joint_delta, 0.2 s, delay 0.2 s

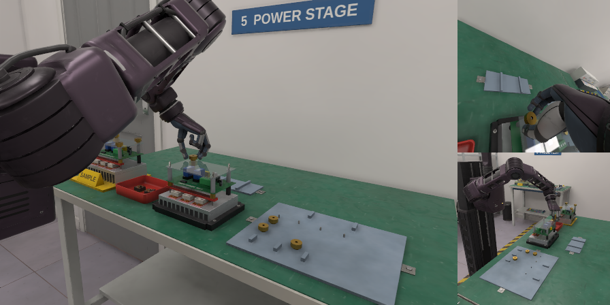R joints 121 -3 -125 89 93 -79 126, 520 41 125, 0 0 -100, 75 -66 0, 24, tips 12 21 104, 20 57 105, 5 58 105, -9 36 47, -18 35 43. Torso joints 566. Base. Camera -59 -476 324, 80 55 -24, 57 -82 2

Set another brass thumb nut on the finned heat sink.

R505505506501502495493506t500497500i500504501m500502500r500498507l500499504 B500500500
